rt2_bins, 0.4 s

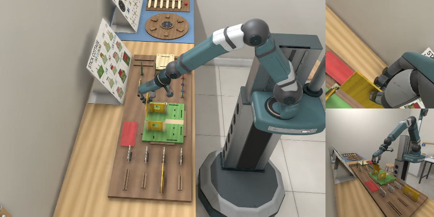R 26 -606 187, -5 -5 -100, -2 -100 5, 0, tips 15 38 124, 22 52 125, 4 53 125. Base. Camera 974 -481 1258, -65 -3 -76, -6 100 1

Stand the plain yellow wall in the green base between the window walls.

0 127 128 122 119 127 125 255 128 128 128 128 128 128 128 128 128 128 128 128
